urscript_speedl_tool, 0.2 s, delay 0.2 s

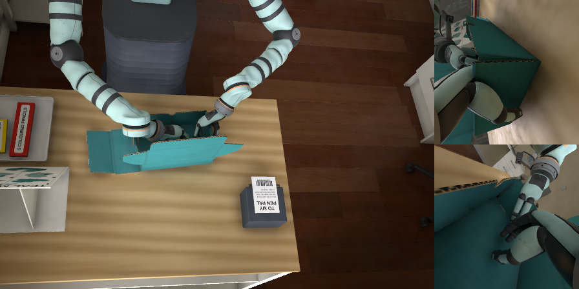R 100 1202 557, 20 98 -9, 95 -16 28, 26, tips 13 21 105, 18 59 106, 4 59 105. L 204 1201 576, 17 82 -54, 97 -4 25, 28, tips 13 -17 104, 18 -58 105, 3 -58 105. Base. Camera 1221, 18 89 42, 98 -19 0

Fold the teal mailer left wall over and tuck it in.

speedl(in_tool([-0.004, 0.000, -0.010, 0.00, 0.00, 0.00]), a=5) # right
rq_move(142) # right
set_thumb([0.000, 0.000, 0.000]) # right
set_index([0.000, 0.000, 0.000]) # right
set_middle([0.000, 0.000, 0.000]) # right
speedl(in_tool([0.008, 0.002, 0.011, 0.00, 0.00, 0.00]), a=5) # left
rq_move(167) # left
set_thumb([0.002, -0.007, 0.004]) # left
set_index([0.000, 0.000, 0.000]) # left
set_middle([0.000, 0.000, 0.000]) # left
set_base([0.000, 0.000, 0.00])
